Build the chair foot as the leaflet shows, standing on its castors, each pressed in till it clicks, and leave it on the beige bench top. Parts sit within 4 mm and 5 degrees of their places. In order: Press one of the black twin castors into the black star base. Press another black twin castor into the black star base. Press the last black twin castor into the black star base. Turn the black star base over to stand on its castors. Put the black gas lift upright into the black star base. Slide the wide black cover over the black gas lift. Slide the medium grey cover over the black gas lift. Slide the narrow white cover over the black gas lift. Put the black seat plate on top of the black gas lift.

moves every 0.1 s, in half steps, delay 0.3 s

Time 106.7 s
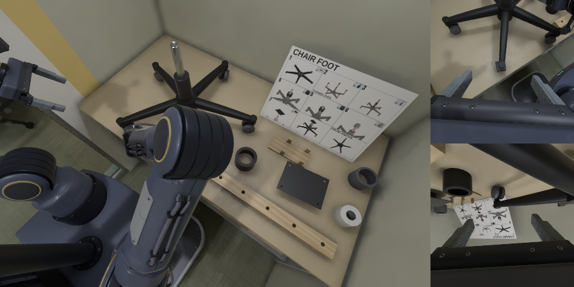C564 R491644330573552544449500586106e493558274 L379614347559579519531500405110e309568267

R562570463498514505500
R548568476
R533554486
R522538489e520526508
hold
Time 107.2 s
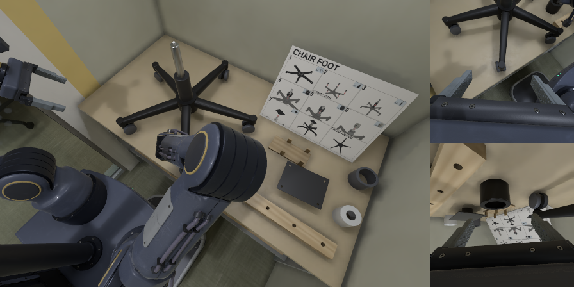C564 R511657315576562521473500596106e503561269 L379614347559579519531500405110e308568267

R502506499
hold
hold
R520516504
R537532508
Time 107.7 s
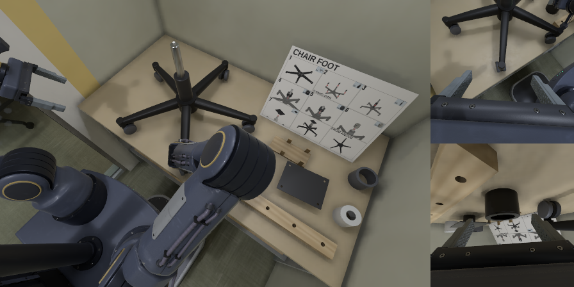C564 R516665313576562521473500596106e507567271 L379614347559579519531500405110e309568267

R550544511
R548542512
R543538510
R535528507
R518516505500500500500
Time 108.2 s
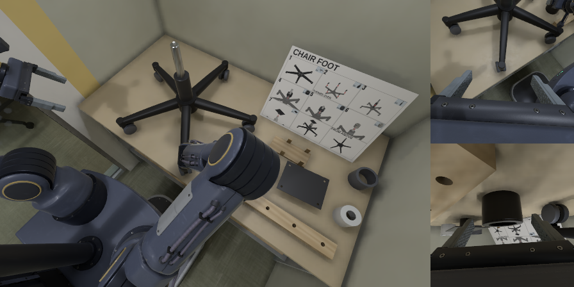C564 R524672315576562521473500596106e510570272 L379614347559579519531500405110e309568267

hold
hold
R499500498500500500460
R499500498500500500460
R499502498500500500460
R500502500500500500460
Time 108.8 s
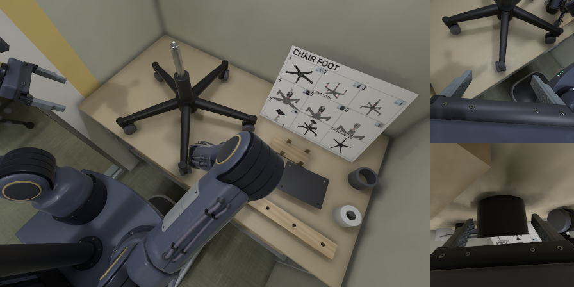C564 R529676317576562521473500596106e513575273 L379614347559579519531500405110e309568267

R500502500500500500460
R500502500500500500490
R499502498500500500490
R499502498500500500490
hold
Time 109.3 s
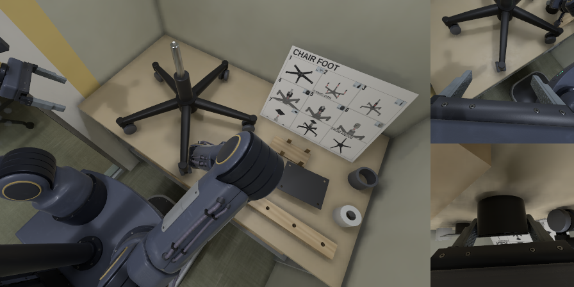C564 R529676317576562521473500596082e513575273 L379614347559579519531500405110e309568267

R502502499
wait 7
R499474498
R498440501500498500500e492452461
R490410507500488500500
R484400512500478500500
R477390520500470500500
R471388527500468500500
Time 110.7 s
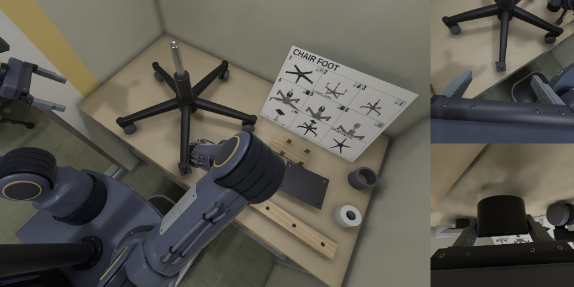C564 R529670317576562521473500596082e512570269 L379614347559579519531500405110e309568267

R466392535500470500500
R461394539500470500500
R458396543500470500500
R458398545500470500500
R456400546500470500500
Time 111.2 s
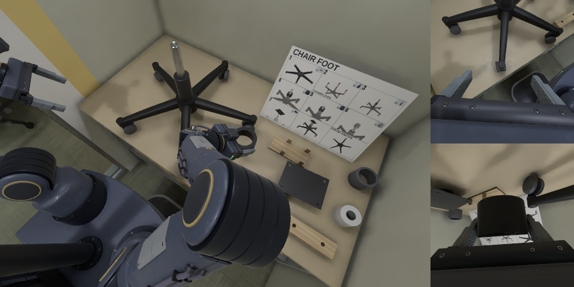C564 R523643323569562538451501587082e503551250 L379614347559579519531500405110e308568267

R456398546502468499500e482482453
R456400546502468499500
R456398546500470500500
R453400545500470500500
R451402546500468500500
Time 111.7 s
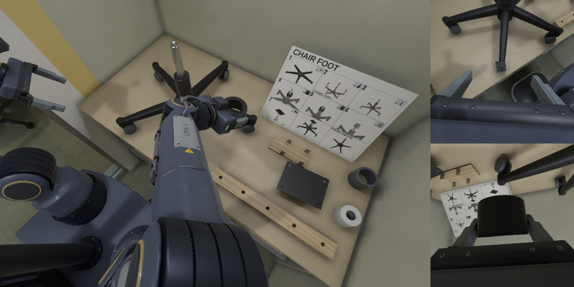C564 R512616334556562555429501571082e495543235 L379614347559579519531500405110e309568267

R444410554500466500500
R437420562500468500500
R430438570500476500500
R425454575502486499500
R422476581
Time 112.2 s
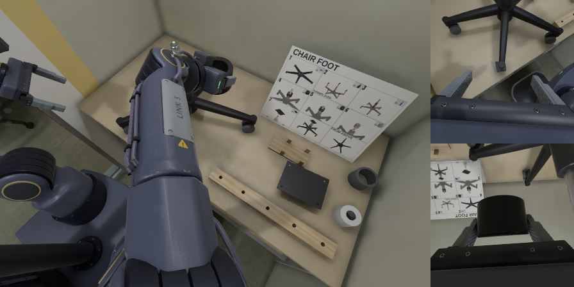C564 R499591347538562569413501549082e493541231 L379614347559579519531500405110e309567267

R420492582
R427502574
R437506562
R452506548e477522562
R468506534
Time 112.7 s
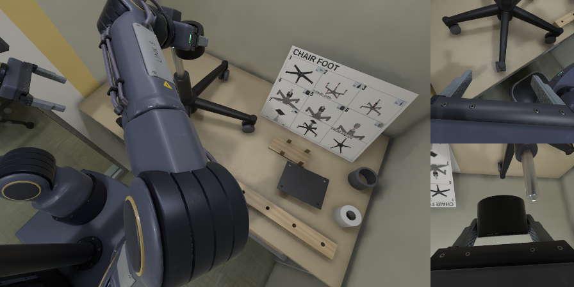C564 R480580367530562573407501538082e492545252 L379614347559579519532500405110e309567267

R484502517
hold
hold
hold
hold
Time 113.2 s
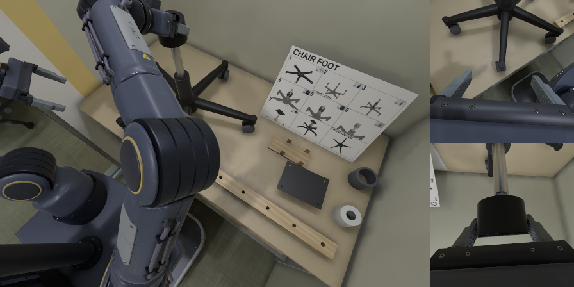C564 R468581378530562573408501538082e486550266 L379614347559579519531500405110e309568267

R501524497501500502500
R499546498
R501572497
R499586498
R499598498
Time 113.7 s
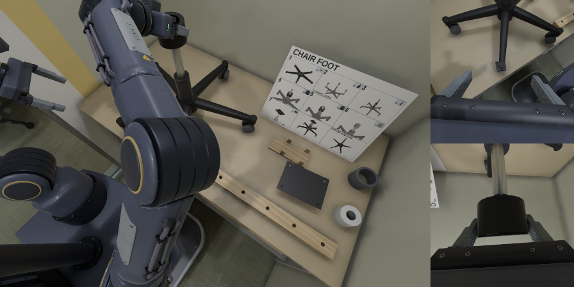C564 R468584378530561573408500538082e487550266 L379614347559579519531500405110e309568267

R499596498
R501586497
R501566497e506514517
R499548498e507512514
R502538499
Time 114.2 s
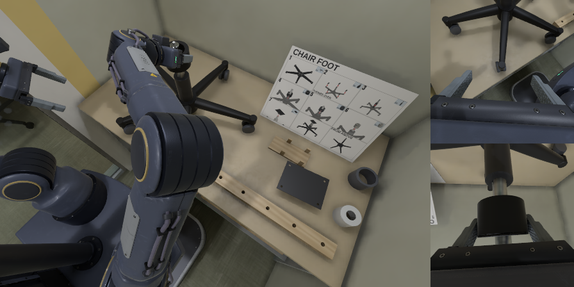C564 R468606378530561573408500538082e488552268 L379614347559579519531500405110e309568267

R499536498
R501542497
R499558498
R500574500
R500584500
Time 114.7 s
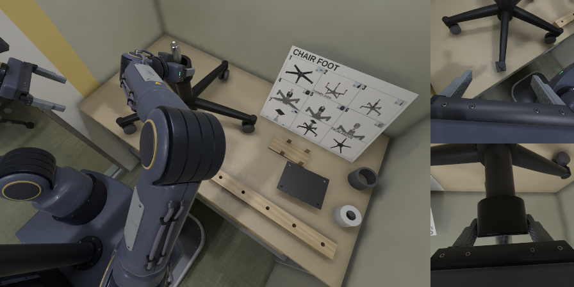C564 R468618378530561573408500538082e489555272 L379614347559579519531500405110e309568267

R499586498e503532534
R501572497
R501556497
R499538498
R501530497
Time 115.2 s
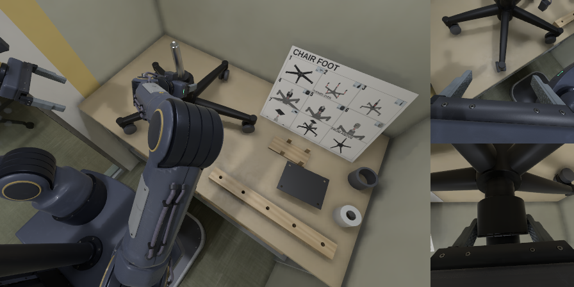C564 R468637378530561573408500538082e488560279 L379614347559579519531500405110e309568267

R501518497
hold
hold
R499502498500500500520
hold
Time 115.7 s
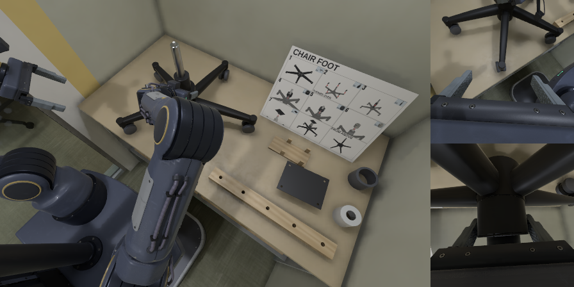C564 R468645378530561573408500538082e489564283 L379614347559579519531500405110e309568267

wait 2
R502502499
hold
R500500496
R489496474
R478488446
R467482418500504500500
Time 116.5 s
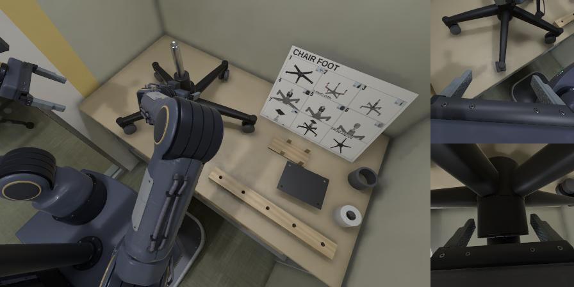C564 R468645378530561573407500538102e488565283 L379614347559579519531500405110e309568267

R467480405500508500495e492460461
R488480399500516500500
R520484404500524500500
R562494427500528500500
R597504448500528500500
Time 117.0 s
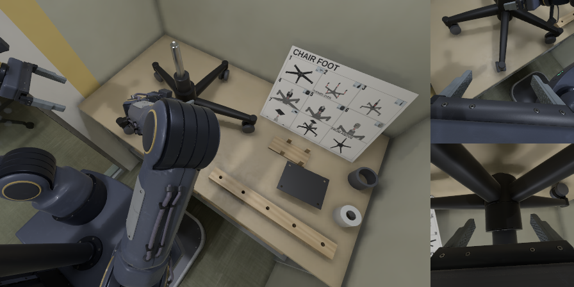C564 R463642363532561572408500540102e487558277 L379614347559579519531499405110e308568267

R617510461498526501500
R621510461498526501500
R617510461500526500500e537498462
R617510463499526498500
R617510463499524498500
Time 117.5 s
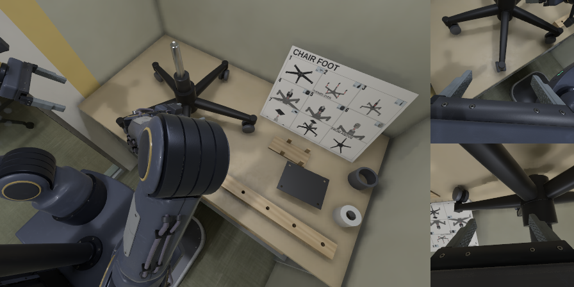C564 R479640346547561564419499559097e491552266 L379614347559579519531499405110e308568267

R617510461500524500500
R617510461500524500500
R617508461500526500500
R613508462500526500500
R615510462500526500500
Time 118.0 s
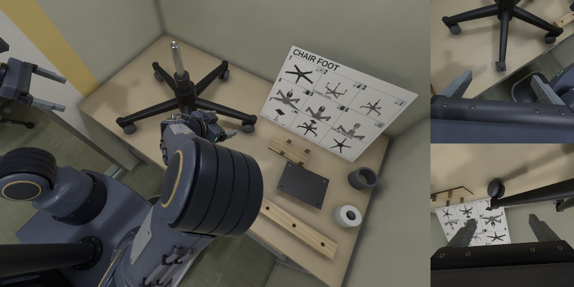C564 R509642337559561552434500575097e499551257 L379614347559579519531500405110e308568267

R617510461500524500500e528512480
R614508460500524500500
R612508461500524500500
R612510461499524498500
R612510461499524498500
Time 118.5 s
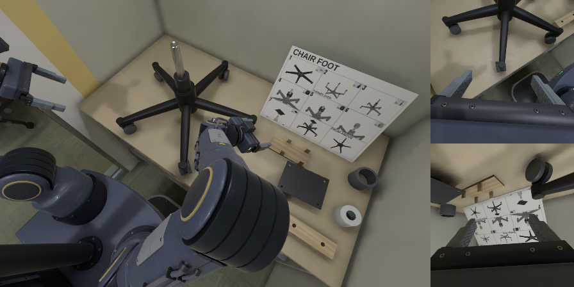C564 R539644327569562537453500588097e505553251 L379614347559579519531500405110e308568267

R614510460500526500500
R615508462500526500500
R610508462500524500500
R610508462500524500500e534534501
R612508461500524500500
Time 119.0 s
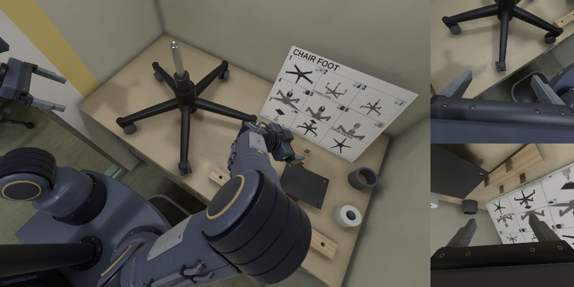C564 R569646317576562521473500596097e511557249 L379614347559579519531500405110e308568267

R612510461500524500500
R612514461501524497500
R604526462501522497500
R595542462500518500500
R578558468500510500500
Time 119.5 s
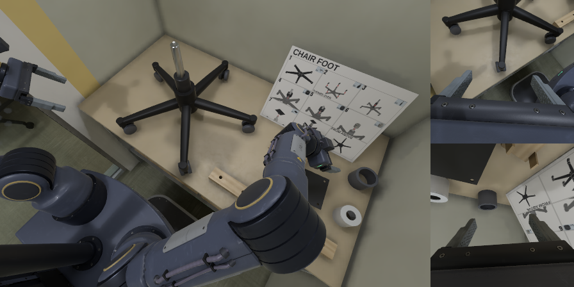C564 R598648307578562504495501600097e519566251 L379614347559579519531500405110e308567267

R558564474
R540560481
R527546487
R511526495
hold
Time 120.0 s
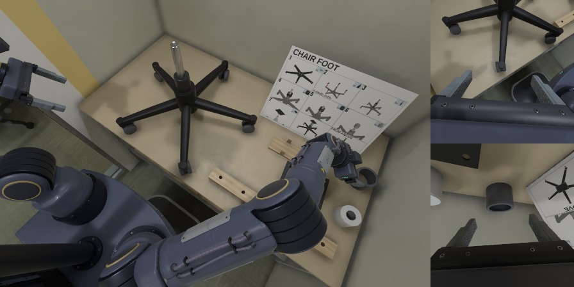C564 R620660298578562494508500600097e528582254 L380614347559579519531500405110e308567267

hold
R500500500
hold
R502504499
R517516498e512526497
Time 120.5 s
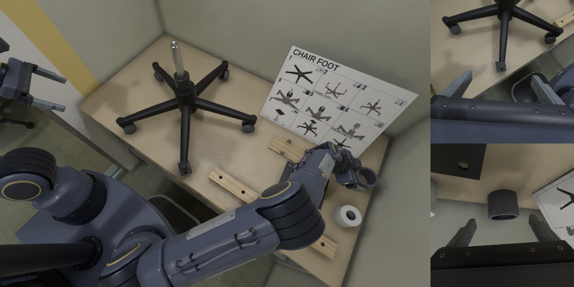C564 R624666297579562494507500600097e530587255 L379614347559579519531500405110e309567267

R537530498
R550542493
R551542495
R545536496
R532526498
R518514500
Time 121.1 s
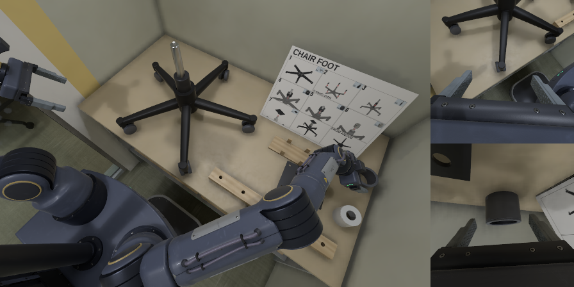C564 R630671296578562494508500600097e533596255 L380614347559579519531500405110e309568267

hold
hold
R499500498500500500460
R499500498500500500460
R499500498500500500460
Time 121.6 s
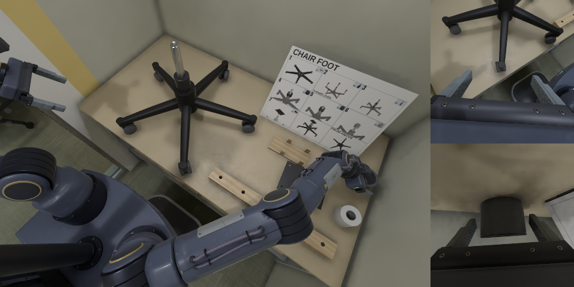C564 R638676296578562494508500600097e535608257 L380614347559579519531500405110e308568267

R499500498500500500460
R500502500500500500460
R500502500500500500490
R498502501500500500490
R497502499500500500490
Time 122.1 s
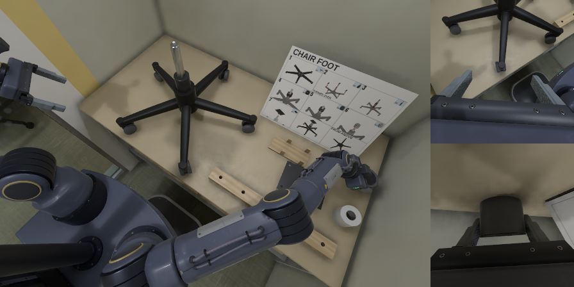C564 R638676296578562494507500600073e535607256 L380614347559579519531500405110e309568267

hold
hold
hold
hold
hold
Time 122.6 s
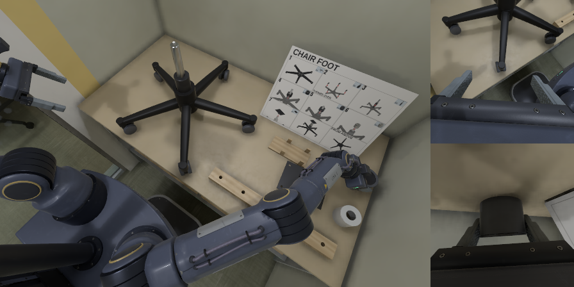C564 R638676296578562494507500600073e535607257 L379614347559579519531500405110e309568267

R499472498
R498442501
R493408508500492500500
R483402515500482500500
R470394521502476499500
R458398527500476500500e477408458
R439412534500476500500e474414460
